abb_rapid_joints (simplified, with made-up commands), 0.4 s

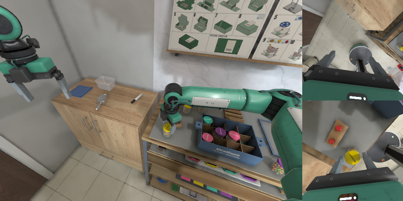R joints 83 41 -89 114 -97 89 -34, 514 -153 80, 1 0 -100, -96 -29 -1, 62. L joints 129 55 -106 110 116 -98 53, 501 285 333, 0 0 -100, 0 -100 0, 110. Torso joints 624. Base. Camera 140 -11 576, 76 -10 -64, -14 -99 0
T_ROB_R: MoveAbsJ [83.4,41.5,-89.0,114.4,-96.6,89.1,-33.9], v10, fine, tool0;
T_ROB_R: g_MoveTo 62.5;
T_ROB_L: MoveAbsJ [128.9,55.1,-106.3,109.8,115.8,-97.8,53.4], v10, fine, tool0;
T_ROB_L: g_MoveTo 110.0;
Set_torso [624.4];
Set_base [0.0,0.0,0.0];

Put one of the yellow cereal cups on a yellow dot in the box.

T_ROB_R: MoveAbsJ [83.2,41.4,-89.1,114.3,-96.9,88.9,-33.9], v10, fine, tool0;
T_ROB_R: g_MoveTo 43.5;
